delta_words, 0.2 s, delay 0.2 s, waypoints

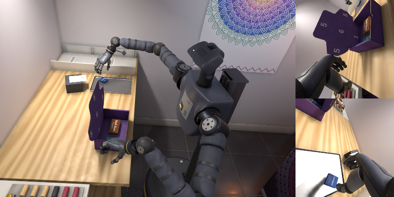R -240 873 1373, -14 99 7, -60 -3 -80, 64, tips 15 7 124, 21 86 125, 4 87 126, -13 87 121, -27 89 109. L -98 858 625, -48 85 -19, 63 19 -75, 45, tips 15 -17 124, 22 -77 125, 4 -77 126, -12 -78 122, -27 -80 109. Base. Camera 1834, 6 62 78, 100 -9 0

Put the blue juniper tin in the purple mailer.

R left 8 down 41 away 22 tipaway 1 ccw 6 tipleft 1 open 1t500499501i500500500m500500500r500500500l500500500 L left 1 up 1 near 1t500500500i500499501m500499500r500499500l501500500 B500500501
